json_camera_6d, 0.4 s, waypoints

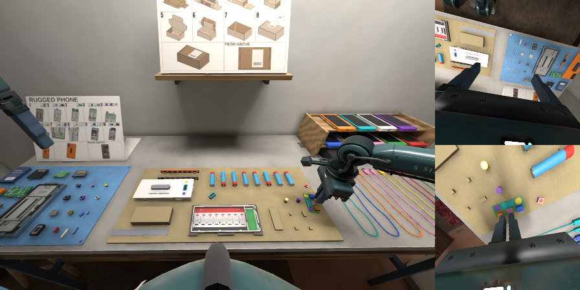R 343 178 488, 0 79 61, 27 -59 76, 7. L -402 -7 286, 0 79 61, -100 0 0, 110. Base. Head 0 38. Camera 492, 0 -79 -61
{"right": {"position": [0.343, 0.178, 0.488], "rotation": [-0.963, -0.163, 0.214, 0.269, -0.588, 0.763], "gripper": 0.007}, "left": {"position": [-0.402, -0.007, 0.286], "rotation": [0.000, 0.612, -0.791, -1.000, 0.002, 0.001], "gripper": 0.110}, "base": [0.000, 0.000, 0.000], "head": [-0.001, 0.661]}

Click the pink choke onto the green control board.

{"right": {"position": [0.351, 0.132, 0.551], "rotation": [-0.732, -0.419, 0.537, 0.681, -0.449, 0.578], "gripper": 0.026}, "left": {"position": [-0.402, -0.007, 0.288], "rotation": [0.001, 0.611, -0.792, -1.000, 0.002, 0.001], "gripper": 0.110}, "base": [0.000, 0.000, 0.000], "head": [0.001, 0.660]}
